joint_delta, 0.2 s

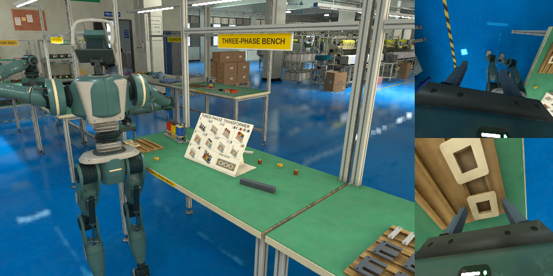R joints 51 51 -77 105 -117 80 49, 405 -231 833, -1 0 -100, -7 100 0, 78. L joints 126 71 -95 124 -64 107 -124, 318 289 1187, 0 0 -100, 0 -100 0, 71. Torso joints 456. Base. Camera -1655 348 1506, 82 -48 -30, -51 -86 0

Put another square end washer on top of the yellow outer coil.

R500500499503494500504475 B500500500
